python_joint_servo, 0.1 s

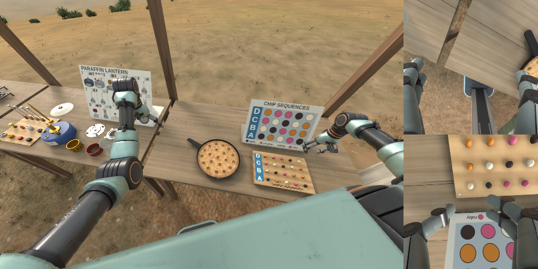R joints -10 72 66 78 -74 -90, 350 -693 159, 0 0 -100, 41 91 0, 44, tips 0 -31 145, 12 30 146, -12 30 146. L joints 49 -10 65 -7 -114 95, 628 150 267, 0 0 -100, 0 -100 0, 126, tips 0 75 145, 12 -74 147, -12 -74 147. Torso joints 859. Base. Camera 127 -20 793, 59 -14 -79, -23 -97 0
right.servo_j([-0.170, 1.265, 1.151, 1.361, -1.288, -1.568])
right.gripper.move(0.044)
right.move_thumb(0.000, -0.031, 0.145)
right.move_index(0.012, 0.030, 0.146)
right.move_middle(-0.012, 0.030, 0.146)
left.servo_j([0.847, -0.179, 1.135, -0.129, -1.987, 1.654])
left.gripper.move(0.126)
left.move_thumb(0.000, 0.075, 0.145)
left.move_index(0.012, -0.074, 0.147)
left.move_middle(-0.012, -0.074, 0.147)
torso.move(0.859)
base.move(0.000, 0.000, 0.000)

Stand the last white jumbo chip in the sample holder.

finish()
